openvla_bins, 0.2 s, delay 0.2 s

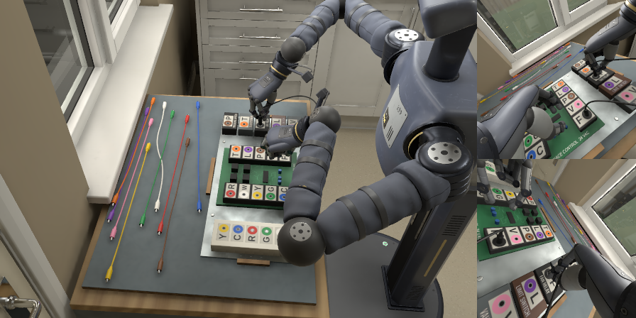R 75 -133 1394, 0 70 71, -87 35 -35, 0, tips 13 46 123, 23 45 124, 7 52 127, -10 43 56, -22 42 51. L 117 -22 1242, 6 50 86, 97 19 -18, 22, tips 15 -28 125, 24 -66 125, 6 -66 125, -10 -40 66, -21 -40 59. Base. Camera 977, 1 -70 -71

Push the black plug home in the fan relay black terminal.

128 124 124 128 128 128 0 128 127 128 128 128 128 128 128 128 128 128 129 128 128 129 128 128 128 128 128 128 61 128 128 128 128 128 128 128 128 128 128 128 128 128 128 128 128 128 128
